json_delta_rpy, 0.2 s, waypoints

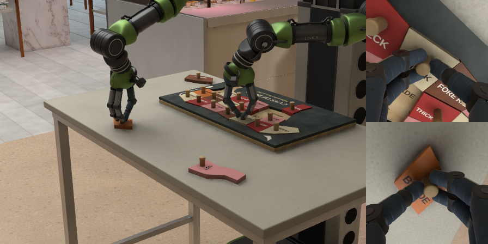R 602 -172 883, 9 3 -100, 93 34 9, 6, tips 0 -11 146, 12 11 147, -12 12 147. L 333 57 899, -5 7 -100, 57 -82 -9, 2, tips 0 10 145, 12 -9 147, -12 -9 147. Base. Camera 1424 1324 1475, -54 -77 -34, -82 58 -2

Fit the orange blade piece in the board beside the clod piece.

{"right": {"position": {"x": -0.7, "y": 0.3, "z": 0.3}, "grip": 0.01, "thumb": {"thumb_x": 0.0, "thumb_y": 3.0, "thumb_z": -2.0}, "index": {"index_x": 0.0, "index_y": -2.9, "index_z": -0.4}, "middle": {"middle_x": 0.0, "middle_y": -1.0, "middle_z": -1.0}}, "left": {"position": {"x": 0.0, "y": 0.0, "z": -2.0}, "rotation": {"roll": -0.2, "pitch": 0.0, "yaw": -0.7}, "grip": 0.00, "thumb": {"thumb_x": 0.0, "thumb_y": -5.7, "thumb_z": -1.7}, "index": {"index_x": 0.0, "index_y": 3.6, "index_z": -1.5}, "middle": {"middle_x": 0.0, "middle_y": 6.3, "middle_z": -2.5}}}
